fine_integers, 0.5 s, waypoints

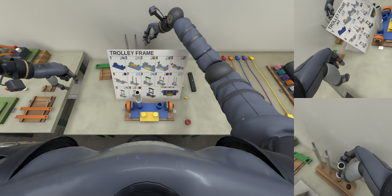R 711 5 211, -10 49 -86, 98 21 0, 16, tips 15 30 124, 24 61 126, 6 61 126, -9 40 60, -21 40 54. L 380 349 223, -1 0 -100, -76 65 1, 17, tips 15 -25 124, 15 -69 126, 6 -44 74, -10 -40 66, -22 -39 59. Base. Head 0 63. Camera 113 0 610, 45 0 -89, 0 -100 0
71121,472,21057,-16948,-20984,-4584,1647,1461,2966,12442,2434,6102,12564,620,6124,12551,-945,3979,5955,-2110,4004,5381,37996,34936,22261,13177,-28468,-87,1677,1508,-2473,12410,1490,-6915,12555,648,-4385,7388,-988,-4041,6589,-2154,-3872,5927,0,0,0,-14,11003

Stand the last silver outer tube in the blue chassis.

71147,474,22393,-16937,-20985,-4579,169,1580,4460,12035,2287,5456,12353,606,5456,12282,-994,4115,5681,-2109,4103,5183,37974,34921,22280,13178,-28469,-88,1722,1521,-2468,12412,1515,-6929,12540,642,-4394,7388,-993,-4045,6528,-2104,-3881,5851,-4,0,-3,-17,11001
